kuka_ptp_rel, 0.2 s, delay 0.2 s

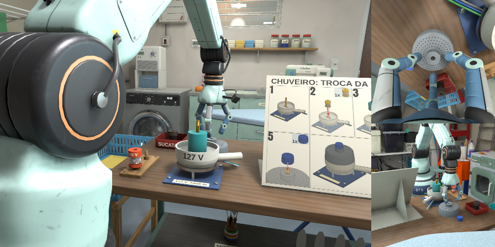R joints -12 33 81 -3 55 -125, 542 116 882, 0 0 -100, -74 67 0, 55, tips 0 -35 147, 31 18 147, -31 18 146. Torso joints 208. Base. Camera -176 -263 1079, 81 54 -21, 56 -83 2

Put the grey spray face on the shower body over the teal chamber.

PTP_REL {A1 0.02, A2 0.68, A3 0.21, A4 -0.03, A5 -0.89, A6 0.03}
GRIP(42.3)
SET_thumb({thumb_x 0.0, thumb_y 2.7, thumb_z 0.0})
SET_index({index_x -2.0, index_y -1.0, index_z 0.0})
SET_middle({middle_x 2.0, middle_y -1.0, middle_z 0.0})
